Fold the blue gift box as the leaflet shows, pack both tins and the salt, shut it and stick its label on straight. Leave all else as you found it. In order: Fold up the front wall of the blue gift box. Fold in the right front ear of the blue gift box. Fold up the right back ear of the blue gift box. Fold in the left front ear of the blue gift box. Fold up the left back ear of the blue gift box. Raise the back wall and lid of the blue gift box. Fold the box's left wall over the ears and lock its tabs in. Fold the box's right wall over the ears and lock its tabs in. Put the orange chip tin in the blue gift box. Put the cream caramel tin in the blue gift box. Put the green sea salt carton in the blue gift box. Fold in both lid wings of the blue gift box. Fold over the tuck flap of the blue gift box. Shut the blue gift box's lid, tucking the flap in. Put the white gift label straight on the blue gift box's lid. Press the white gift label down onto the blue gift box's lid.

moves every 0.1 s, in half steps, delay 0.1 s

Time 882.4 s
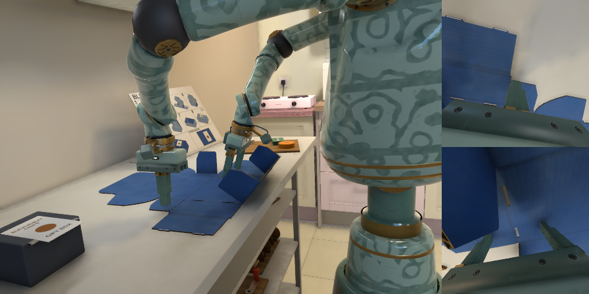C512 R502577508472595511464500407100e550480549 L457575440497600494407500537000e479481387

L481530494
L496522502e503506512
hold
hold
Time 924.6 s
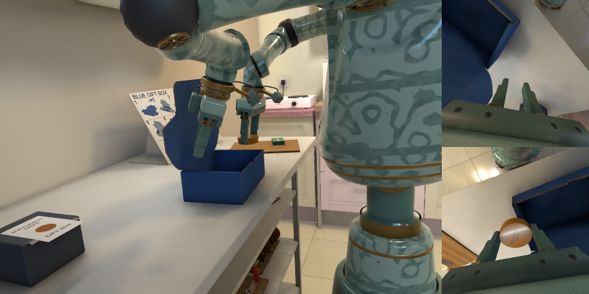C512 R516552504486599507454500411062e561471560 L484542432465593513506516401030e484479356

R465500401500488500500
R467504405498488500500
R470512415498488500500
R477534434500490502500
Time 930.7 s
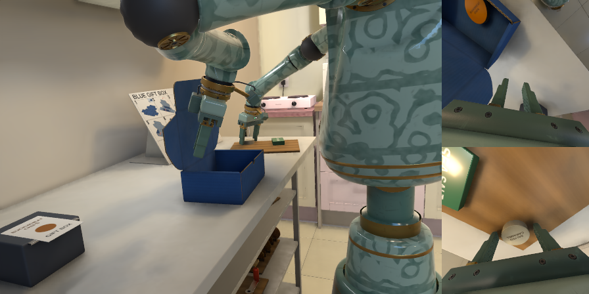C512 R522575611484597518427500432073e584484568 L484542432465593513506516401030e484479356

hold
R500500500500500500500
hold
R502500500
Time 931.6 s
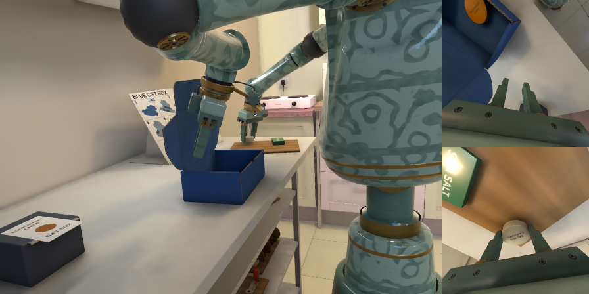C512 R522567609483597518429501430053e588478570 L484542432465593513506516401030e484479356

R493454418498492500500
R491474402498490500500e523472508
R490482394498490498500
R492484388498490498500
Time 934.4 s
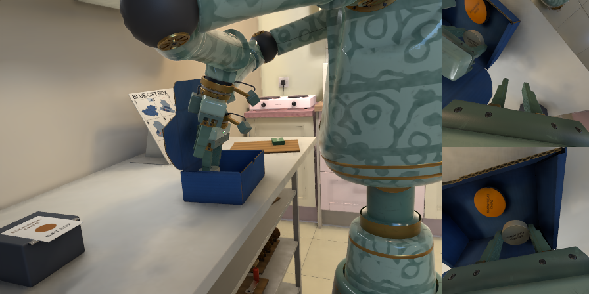C512 R488569469481598508465501406053e534486521 L484542432465593513506516401030e484479356

R502552504
R502526504
hold
hold
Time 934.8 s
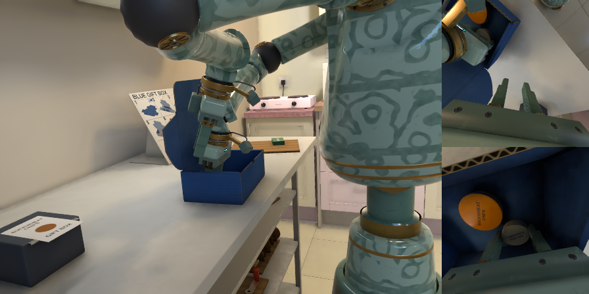C512 R488576469480598508465501406053e535491520 L484542432465593513506516401030e484479356

hold
R500500500
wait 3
R502500502500500500511
hold
R500498500
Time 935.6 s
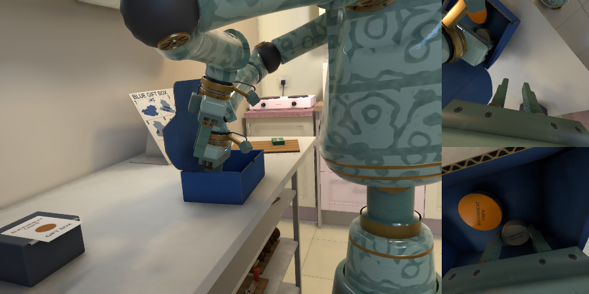C512 R488576469480598508465500406064e535491520 L484542432465593513506516401030e484479356

R500468500500506500500
R502426502498516500500
R507406509498522500500
R512412519500524498505
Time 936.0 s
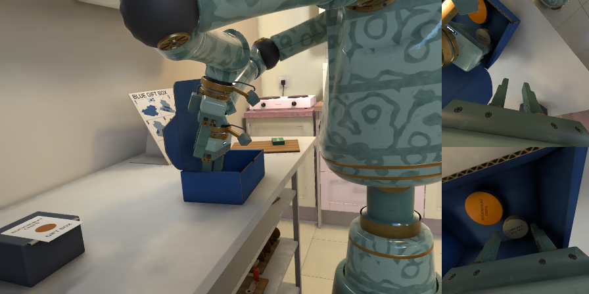C512 R488566469481598508458499409064e534483524 L484542432465593513506516401030e484479356

R524434536500526498500
R536456556498526500500
R549478575498524500500
R556492588500524498504
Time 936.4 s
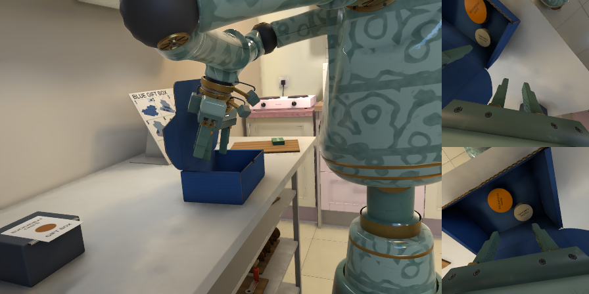C512 R494553479482598511442498419069e538474535 L484542432465593513506516401030e484479356

R561498594500526498500
R561502594500524498500
R561502594500524498500
R561500594500526498504
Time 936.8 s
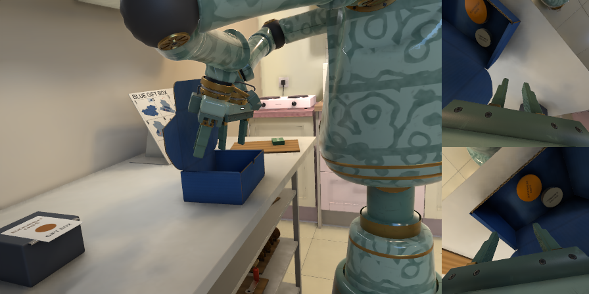C512 R507553499485598513428498430073e551471552 L484542432465593513506516401030e484479356

R561500596500526498500
R561502594500524498500
R557504594500524498500
R553504597500524498500
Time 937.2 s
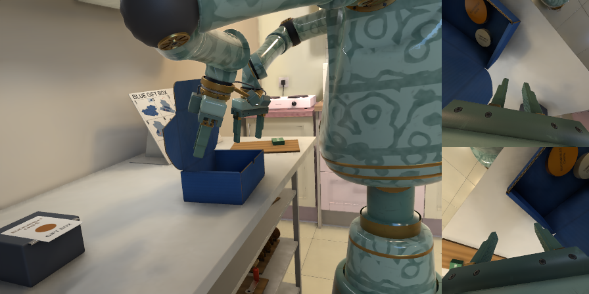C512 R520553519489598515417499445077e570470565 L484542432465593513506516401030e484479356

R549506599500524498500
R545508600500524500500e588492529
R543508600500524500500
R541508600500524498500
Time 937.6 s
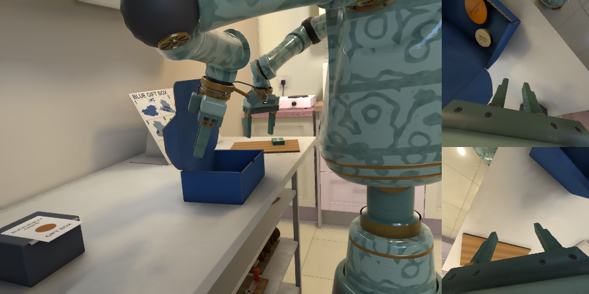C512 R530554541492598516408498461077e590469572 L484542432465593513506516401030e484479356

R541510600500524498500
R541510600500524500500
R543510598500524500500
R543508598500524498500
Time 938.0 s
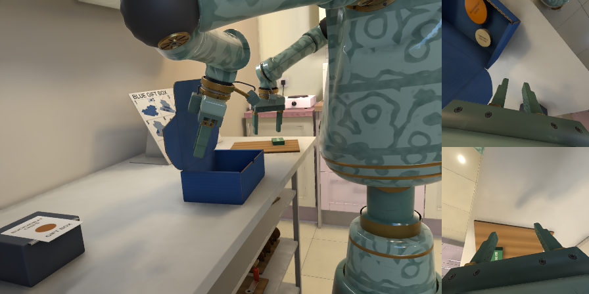C512 R539557563495599516402499479077e606469573 L484542432465593513506516401030e484479356

R541508600500524498500
R541508600500524500500
R543510598500524500500
R541508598500524500500
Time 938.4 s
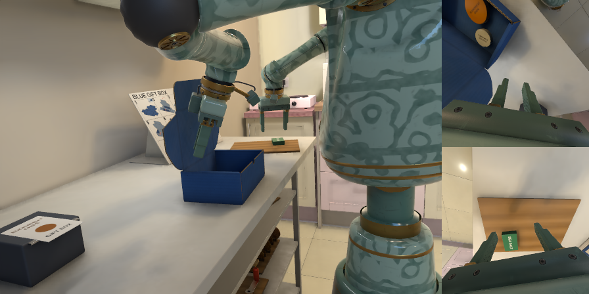C512 R549559585499599515400499497077e614469572 L484542432465593513506516401030e484479356

R528504569502518500500
R513502529
hold
hold
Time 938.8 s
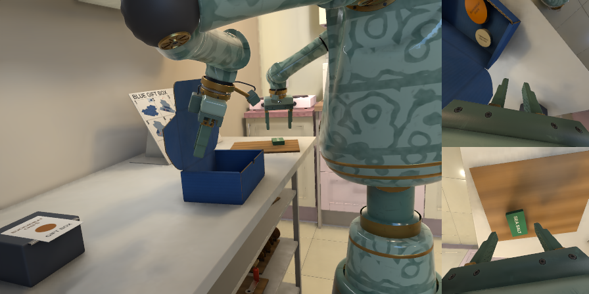C512 R553560597501599516400500507077e615470572 L484542432465593513506516401030e484479356

hold
hold
R497522508500500500497
R496546519500500500496e462508504
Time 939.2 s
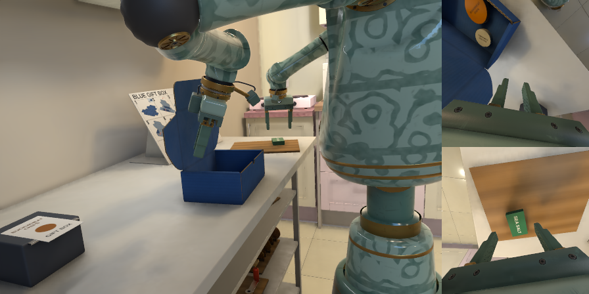C512 R553560596501599516400500507077e615470572 L484542432465593513506516401030e484479356

R496552519e462510502
R496544515500500500497
R501540508
R502534502500500500497
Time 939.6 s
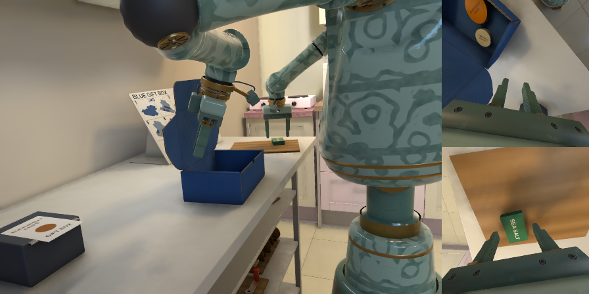C512 R552571600501599516400500508070e606473572 L484542432465593513506516401030e484479356

R500520500
hold
hold
R502498498500500500497
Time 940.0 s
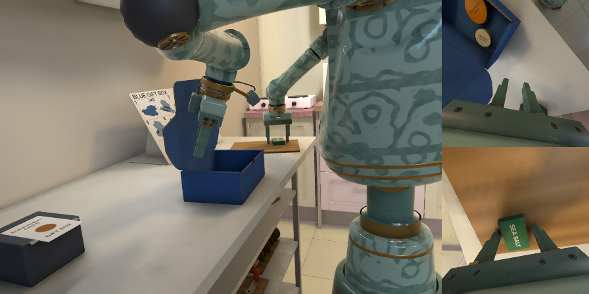C512 R552575600501599515400500507067e604474572 L484542432465593513506516401030e484479356

R502498498500500500496
R500498500
R500500500500500500497
R500500500
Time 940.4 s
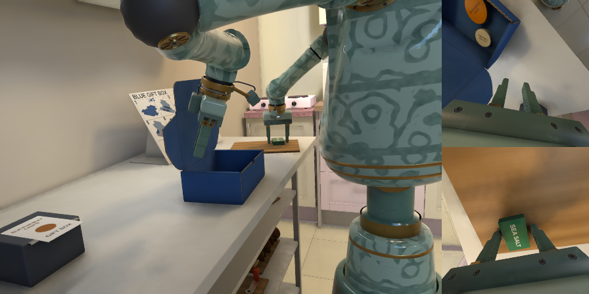C512 R553575600501599516400500507063e605474572 L484542432465593513506516401030e484479356

R500498500500500500497
R500498500
R500500500500500502497
hold
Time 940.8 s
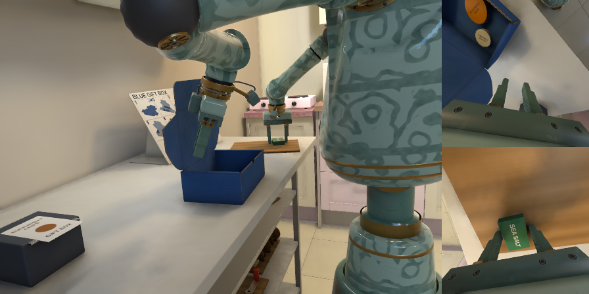C512 R552575600501599515400500507054e605474572 L484542432465593513506516401030e484479356

R502498500500500500497
hold
R500500498500500500497
R500500498
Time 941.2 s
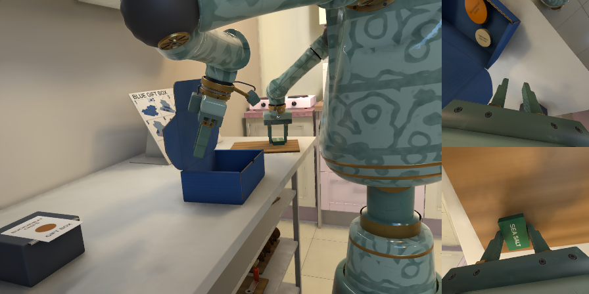C512 R553575600501599515400500507051e605474572 L484542432465593513506516401030e484479356

R500500500500500500497
hold
hold
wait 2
R499458490500486500500
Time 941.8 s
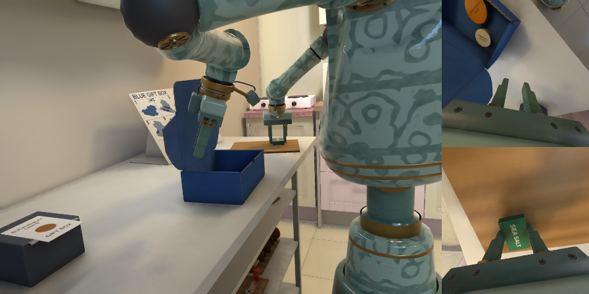C512 R552575600501599516400500507046e605474572 L484542432465593513506516401030e484479356

R494422479500474500500
R483428454500470500500
R472454429500470500500
R464474411500470500500
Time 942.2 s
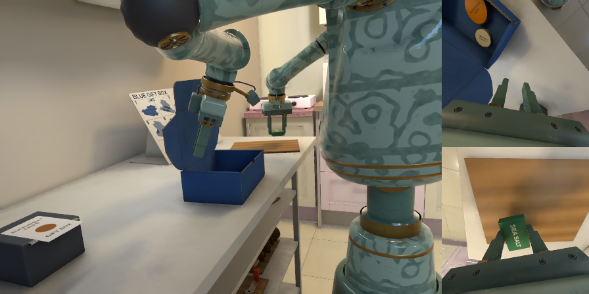C512 R550563593498599516401500489046e612470572 L484542432465593513506516401030e484479356

R461482404500470500500
R463484401500470500500e474492503
R463486399500470500500
R463486399500470500500
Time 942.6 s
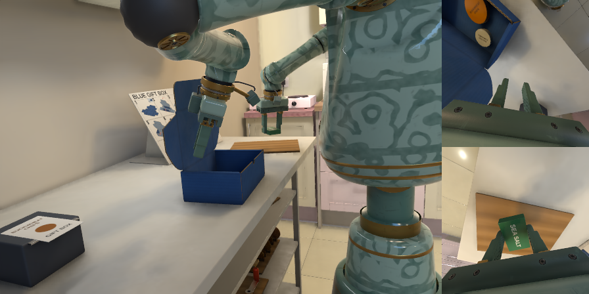C512 R542559573494599515406500467046e607469573 L484542432465593513506516401030e484479356

R463486399500470500500
R463486401500470500500
R463484401498470498500
R463484399498470498500
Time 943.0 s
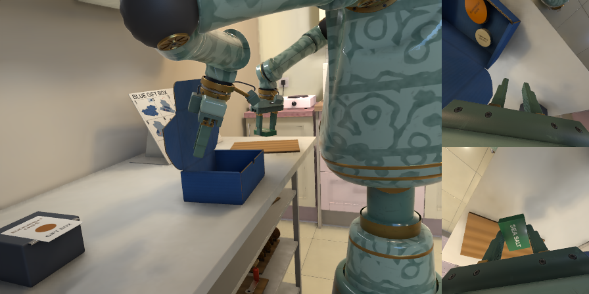C512 R533556551491599514416500446046e595469572 L484542432465593513506516401030e484479356

R463486399500470500500
R461488402500470500500
R459488404498470500500e417496473
R453490407498470500500e414496465
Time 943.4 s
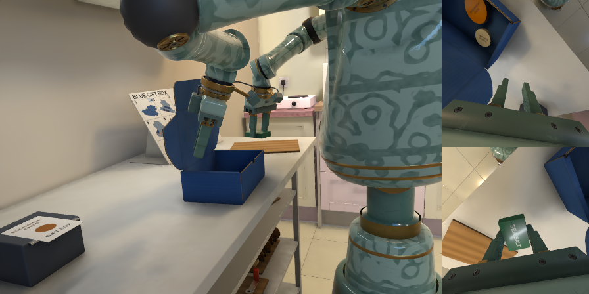C512 R525553529489599512430501429046e577469568 L484542432465593513506516401030e484479356

R448494409500470500500e411500458
R444498412500470500500e414506451
R440498414498470500500e420506446
R441502418498470502500
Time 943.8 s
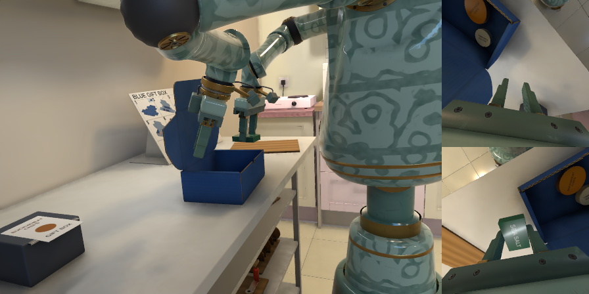C512 R513552510487599509448501414046e558470557 L484542432465593513506516401030e484479356

R446512426500472502500
R459534442500480502500
R474558461500488500500
R486580481
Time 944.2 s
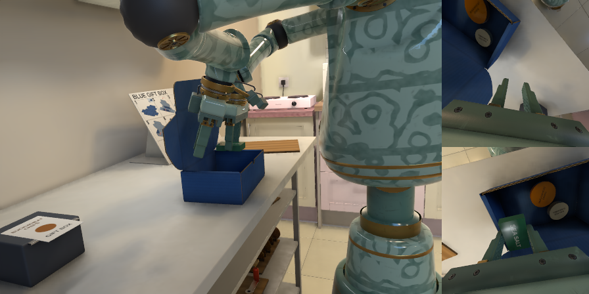C512 R502558495485599506464501407046e547476546 L484542432465593513506516401030e484479356

R493592495
R500576500
R502550502
R502524504
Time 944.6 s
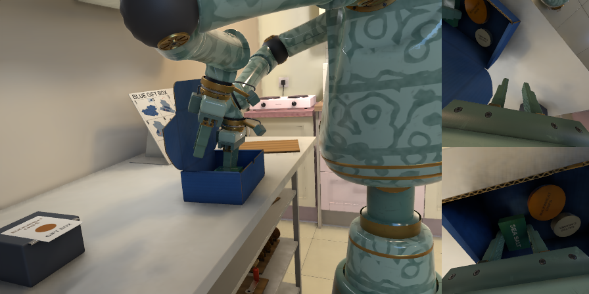C512 R501573493486599506465501406046e546486543 L484542432465593513506516401030e484479356

hold
hold
R500500502500500500511
hold
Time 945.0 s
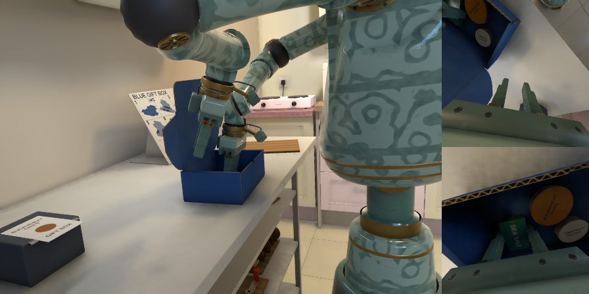C512 R501576493485599506465500406046e546488542 L484542432465593513506516401030e484479356

hold
hold
R504484498494504501500
R506458495482514498500
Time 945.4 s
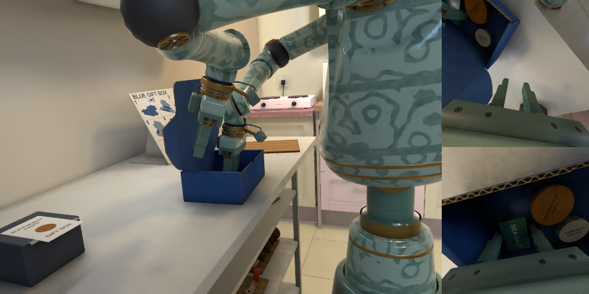C512 R501576493486599505465500406057e547487543 L484542432465593513506516401030e484479356

R508438495473522495500 L502498500503498494507
R507432493469524495500 L500498502512494483500
R507434493469524495500 L500498500519490474506
R508438497471522495500 L500498500523488471500
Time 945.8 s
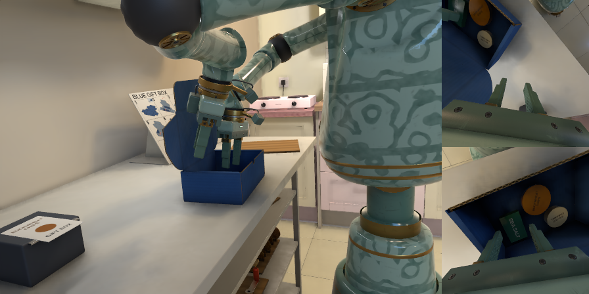C512 R502565492487599490452485413057e551483550 L484542432470594516509519402037e485479353

R513444507471522495504 L498498500523488471507
R520454520469522495500 L500496500521488472500
R526464531469524493505 L498494502521488472506
R530472539471524493500 L498496502521490472500
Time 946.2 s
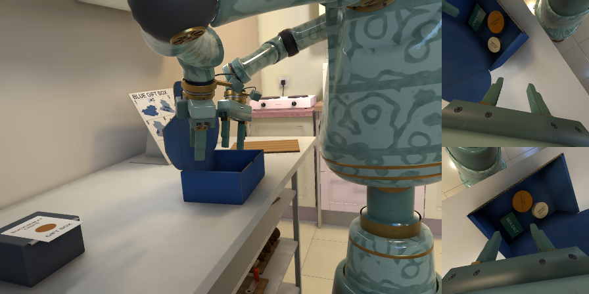C512 R506552494487594468436468430066e565479561 L484541432491595531525533409056e491479343

R531476545471522495505 L498496500521490474506
R533476547471522495500 L498494500521488472500
R534476549471522495505 L498494500521488472507
R531476547469522495500 L498494500523488471500
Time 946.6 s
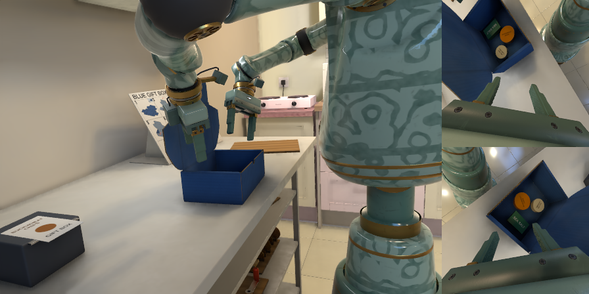C512 R513546504483586451424457452076e583478569 L483540432508589546541539418069e495479337

R527478543469522495505 L498494500523488471507
R522480540471522493500 L498494502521490472500
R514482535471518491505 L496492500521490474506
R503484528468516487500 L494492501521488474500
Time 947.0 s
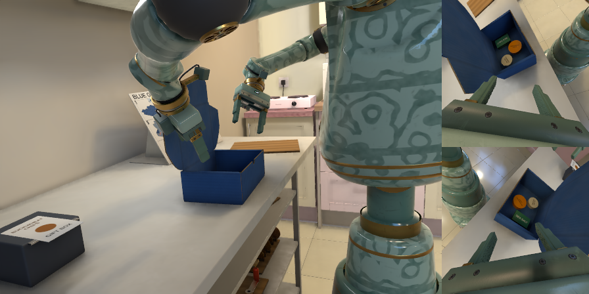C512 R518542512478575438416452473081e595478571 L483539432520578559555541427076e497480334

R496486521466514488506 L496494500521488472506
R494488519466514488500 L496492500521490472500
R494488517466512488505 L496492500521490472507
R492488517466512488500 L496490500521488472500
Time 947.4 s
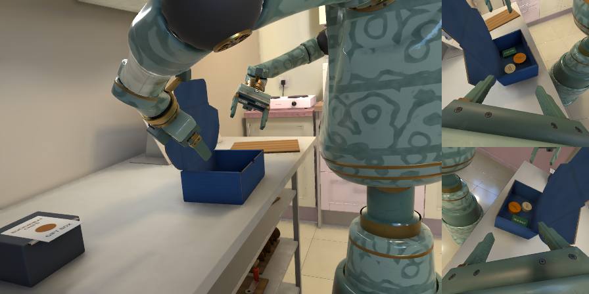C512 R517539518476560424410456494092e598480571 L481538433529563572569539439088e500483333

R490488517468514487505e501534492 L494490499523488471506
R490488517468514487500e512562483 L494492499523488471500
R492488517466512488508e515582474 L494490501521490472509e512532501
R490488519466514488500e512588466 L492488503521490472500e521550504
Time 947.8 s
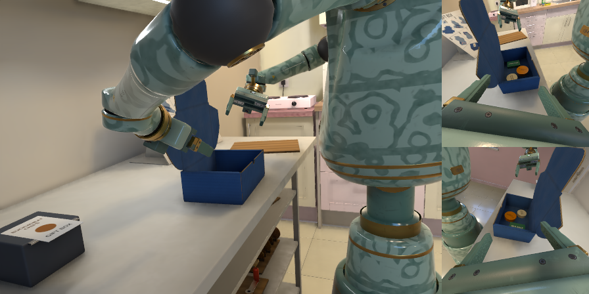C512 R515536522472542414407466513102e599488569 L480536432533543584582531452101e502487332

R482488518468514485500e500586460 L487490507521490472500e527572511
R471486513466510486500e481582452 L477488511521492470500e529584527
R458486507466508488500e458576444 L468488522519494468500e521586546
R445486498466506488500e439566440 L462488536519494468500e509580565
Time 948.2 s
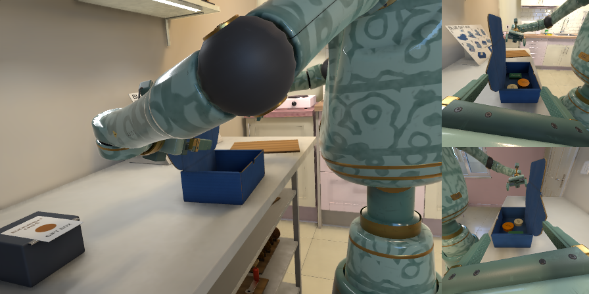C512 R510533526467520408406483530110e596511557 L476533434534519592591516462110e507506338

R436488483471504489500e425554438 L464490554515496474500e501572578
R426492464479502492500e419542437 L468492572510498483500e494564591
R420494448485500496500e416530433 L471492588509498489500e491552602
R417494437488500497500e416516435 L477496597507500491500e492544612
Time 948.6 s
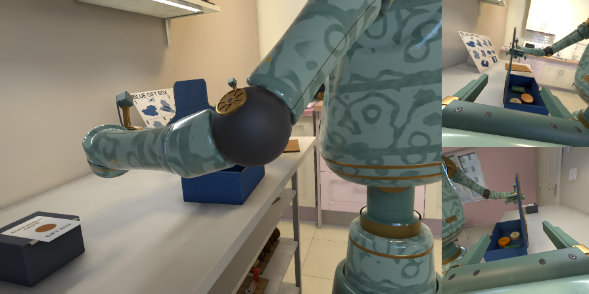C512 R498531523466505406406496534110e583519547 L469532445534505594594504465110e507517352

R436496447492502497500e439504454 L485496580503500494500e494528591
R469498475 L494498539
L499496508500498500500
hold
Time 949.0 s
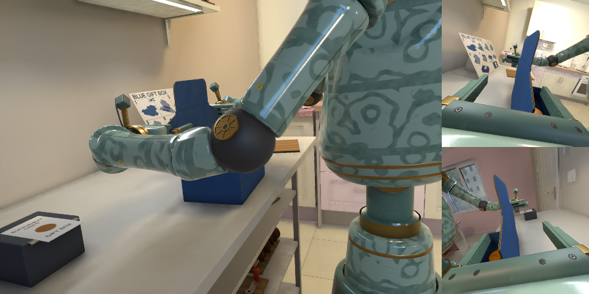C512 R485531513466499406406500534110e570521538 L465532461535500594594500465110e506523370

hold
hold
hold
hold
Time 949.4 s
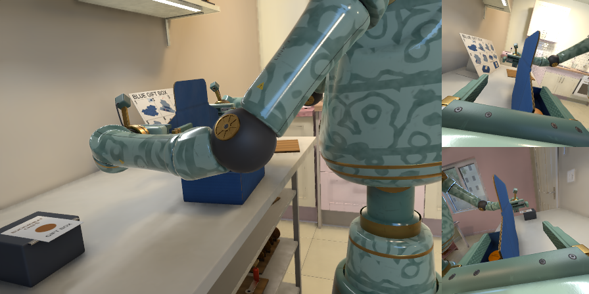C512 R485531513466500406406500534110e570521538 L465532461534500594594500466110e506523369

R492496481500498500500 L505502511
R486494463 L510504521500498500500
R500496462502498502500 L520502516500498502500
R521498470503498506500 L531500505503500506500
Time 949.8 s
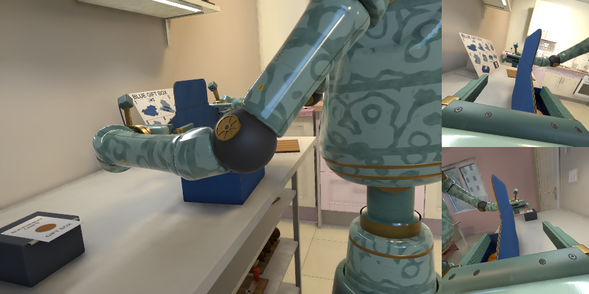C512 R483530509466499406406500534110e569521536 L466532463534500594594500466110e507524370

R530498477 L536498500
R530498479 L538500500
R531500470 L545500503
R532500462 L549500509
